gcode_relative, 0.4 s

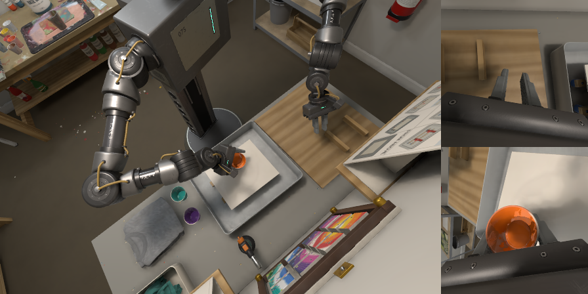R 463 -222 130, 29 55 -79, 29 -83 -47, 60. L 654 71 145, 49 -30 -82, -51 -86 0, 24. Base. Camera 645 -405 915, -33 21 -92, 78 62 -14

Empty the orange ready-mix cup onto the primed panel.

T1 G91 G1 X0.3 Y-0.1 Z0.0 A-0.2 B0.0 C0.2 S58.3
